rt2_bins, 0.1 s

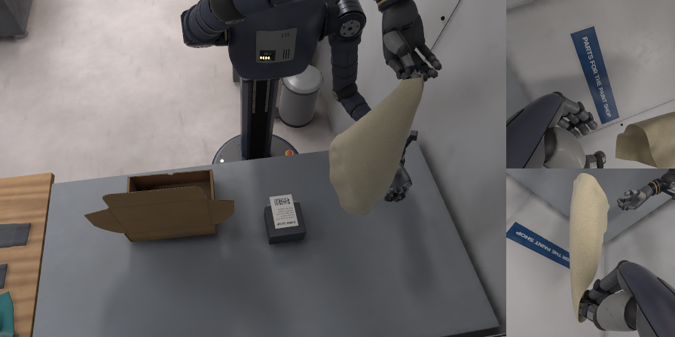R 579 147 724, 99 14 0, -4 26 -97, 0, tips 19 44 125, 22 55 127, 7 43 124, -13 47 122, -27 49 109. L 556 276 234, 38 -83 40, -91 -41 1, 31, tips 15 -24 124, 21 -70 126, 4 -70 125, -12 -71 121, -27 -72 110. Base. Camera 986 -214 1196, -49 9 -87, 14 99 3

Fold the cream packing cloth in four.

0 128 128 128 128 128 128 255 128 128 128 128 128 128 128 128 128 128 128 128 128 128 128 133 122 127 126 126 120 173 128 128 128 128 128 128 128 128 128 128 128 128 128 128 128 128 128 128
